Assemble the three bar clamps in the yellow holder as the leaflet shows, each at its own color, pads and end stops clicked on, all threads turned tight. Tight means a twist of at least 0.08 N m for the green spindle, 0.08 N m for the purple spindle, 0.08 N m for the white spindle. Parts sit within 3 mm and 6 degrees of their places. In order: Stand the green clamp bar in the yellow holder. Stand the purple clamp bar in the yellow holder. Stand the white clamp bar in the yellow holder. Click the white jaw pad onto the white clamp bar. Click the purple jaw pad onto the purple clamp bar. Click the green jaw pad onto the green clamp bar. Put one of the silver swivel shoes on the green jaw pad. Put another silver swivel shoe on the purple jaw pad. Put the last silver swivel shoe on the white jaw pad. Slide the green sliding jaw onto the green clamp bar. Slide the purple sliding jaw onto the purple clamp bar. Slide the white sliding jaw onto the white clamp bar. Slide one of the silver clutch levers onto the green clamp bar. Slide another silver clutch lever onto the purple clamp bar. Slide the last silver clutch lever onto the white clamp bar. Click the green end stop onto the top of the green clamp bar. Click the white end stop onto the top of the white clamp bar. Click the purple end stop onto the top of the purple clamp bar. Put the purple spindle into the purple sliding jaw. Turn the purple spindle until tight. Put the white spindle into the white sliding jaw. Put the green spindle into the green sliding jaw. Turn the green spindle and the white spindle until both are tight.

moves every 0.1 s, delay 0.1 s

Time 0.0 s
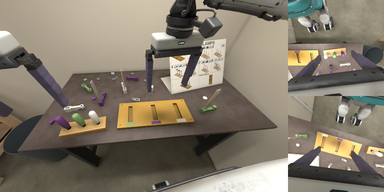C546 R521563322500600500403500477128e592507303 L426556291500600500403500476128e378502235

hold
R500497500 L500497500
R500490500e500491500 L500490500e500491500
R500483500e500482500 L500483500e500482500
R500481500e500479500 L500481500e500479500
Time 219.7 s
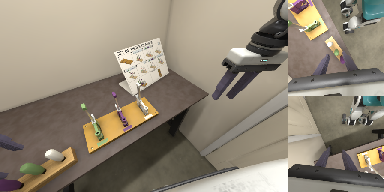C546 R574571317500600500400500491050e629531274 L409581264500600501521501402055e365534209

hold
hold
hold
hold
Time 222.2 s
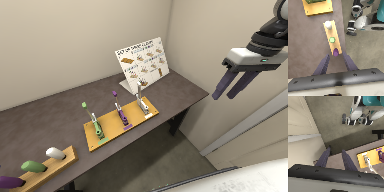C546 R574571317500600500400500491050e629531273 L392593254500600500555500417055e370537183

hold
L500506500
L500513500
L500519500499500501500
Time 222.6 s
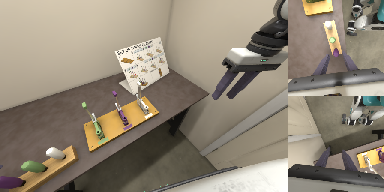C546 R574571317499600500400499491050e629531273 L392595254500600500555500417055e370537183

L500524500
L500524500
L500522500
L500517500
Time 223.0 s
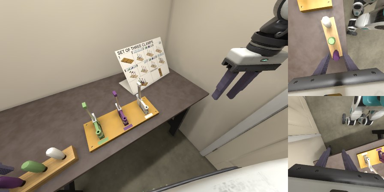C546 R574571317499600500400499491050e629531273 L392605254500600499555499417055e370537183

L500511500
L500505500
hold
hold
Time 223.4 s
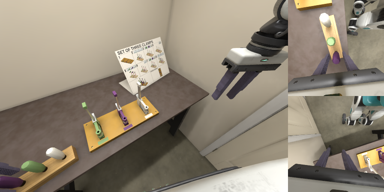C546 R574571317499600500400499491050e629531273 L392610254500600499555500417055e370537183

L500500500500500500460
L500500500500500500460
L500500500500500500460
L500500500500500500460
L500500500500500500470
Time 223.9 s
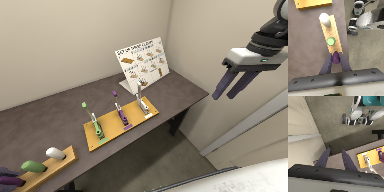C546 R574571317499600500400499491050e629531273 L392610254500600499555500417027e370537183

hold
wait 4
L500490500
L500479500
L501471501e499503500
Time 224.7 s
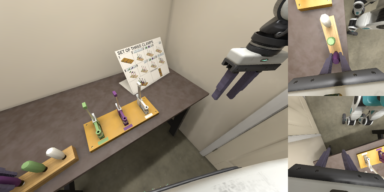C546 R574571317500600500400500491050e629531273 L392607254500600500555500417027e370537183

L502466501500499500500e498503504
L505456504500497500500e495502513
L510449508500493500500
L519452514499487500500
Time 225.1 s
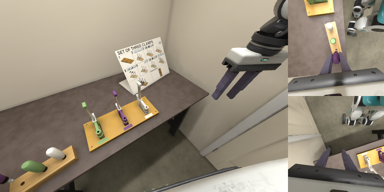C546 R574571317500600500400500491050e629530273 L394589256499600501558501419027e369537185

L529460521499482500500
L539476529499476500500
L546492534500471500500e499485565
L549503536500469500500
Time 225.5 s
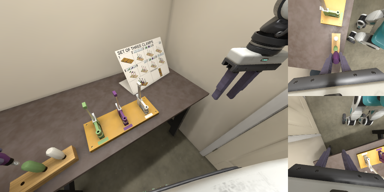C546 R574571317500600500400500491050e629530273 L405575264499600499577500436027e365533207

L550507536501468499500
L551509537501468499500
L550510537501468499500
L550510537501468499500e529490555
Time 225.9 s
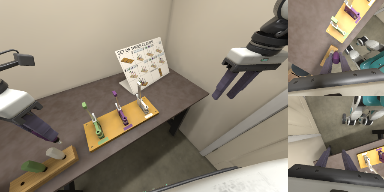C546 R574571317500600500400500491050e629530273 L430577282499600498599501485027e370528237

L551510537501468500500
L551509537501468500500
L550510537502468499500
L550510537502468499500
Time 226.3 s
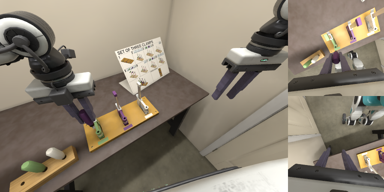C546 R574571317500600500400500491050e629530273 L452581299499600498594502534027e385524261

L548511536501469499500
L542512531501473499500
L533512525501479500500
L520513516501487500500
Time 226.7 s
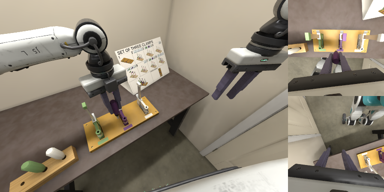C546 R574571317500600500400500491050e629530273 L471586313500600498571502570027e404524277

L509513508501494499500
L502509504
hold
L500500500
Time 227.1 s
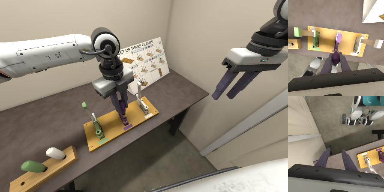C546 R574571317500600500400500491050e629531273 L475591316500600499565501576027e410526280

hold
hold
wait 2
L499503500
L499506500
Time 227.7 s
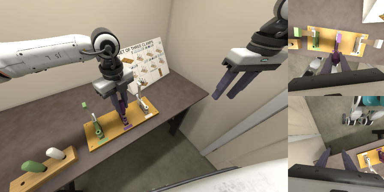C546 R574571317499600500400499491050e629531273 L475590316501600499565501576027e409526280

L499507500
L500506500501500499500
L500506500
L500505500500500500500
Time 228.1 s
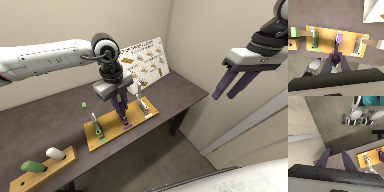C546 R574571317499600500400499491050e629531273 L475594316501600499565500576027e408527280

L500503500
hold
hold
L500501500499516500500
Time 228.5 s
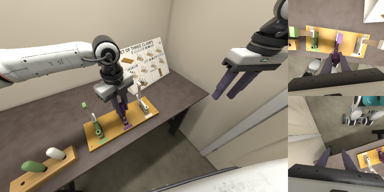C546 R574571317499600500400499491050e629531273 L475594316501600500565500576027e408528280

L501501501499534500500
L501502500500546500500
L501502500500554499500
L500501500499557499500
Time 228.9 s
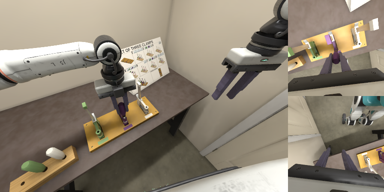C546 R574571317499600500400499491050e629531273 L475595316500600499595500531027e409529280

L500501500499557500500
L500502500500557500500e502500501
L501502500500557500500
L500501501499557500500
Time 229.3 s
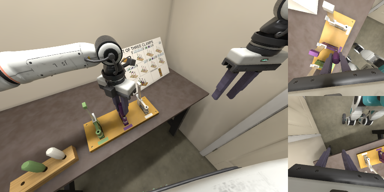C546 R574571317499600500400499491050e629531273 L475595316499600499584501446027e410530281

L500501500499557500500
L500501500500556500500
L500502500500557500500
L500501500499557500500
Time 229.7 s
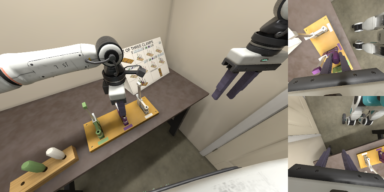C546 R574571317499600500400499491050e629531273 L475595316498600501513501401027e410531281

L500501500499557500500
L500501500499557500500
L500501500499556500500
L500501500500556500500
